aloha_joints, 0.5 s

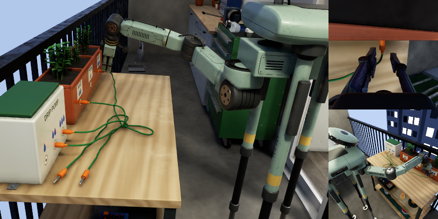R joints 75 101 -84 63 77 -84 -12, 740 -526 82, 19 -39 -90, -3 -92 39, 32. Torso joints 596. Base. Camera 560 981 539, -7 -91 -41, -100 5 7
[1.308, 1.764, -1.469, 1.104, 1.343, -1.474, -0.204, 0.27, 0.596, 0.000, 0.000, 0.000]

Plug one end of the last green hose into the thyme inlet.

[1.483, 1.818, -1.335, 1.539, 1.479, -1.557, -0.149, 0.27, 0.597, 0.000, 0.000, 0.000]
